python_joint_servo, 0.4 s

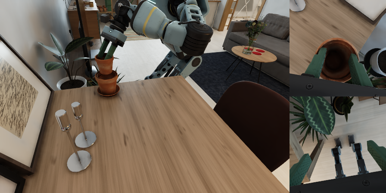R joints 140 11 -85 93 -69 97 -95, 432 16 322, 0 0 -100, 0 -100 0, 110. L joints 84 72 -50 127 50 -91 72, 506 398 189, 53 25 -81, 43 -90 0, 45. Torso joints 386. Camera 532 1062 480, -25 -75 -61, -96 29 4
right.servo_j([2.436, 0.184, -1.483, 1.627, -1.198, 1.698, -1.658])
right.gripper.move(0.110)
left.servo_j([1.458, 1.255, -0.881, 2.216, 0.878, -1.586, 1.265])
left.gripper.move(0.045)
torso.move(0.386)

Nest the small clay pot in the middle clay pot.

right.servo_j([2.439, 0.185, -1.480, 1.627, -1.196, 1.700, -1.657])
left.servo_j([1.358, 1.262, -0.986, 2.191, 0.744, -1.436, 1.340])
left.gripper.move(0.059)
torso.move(0.385)
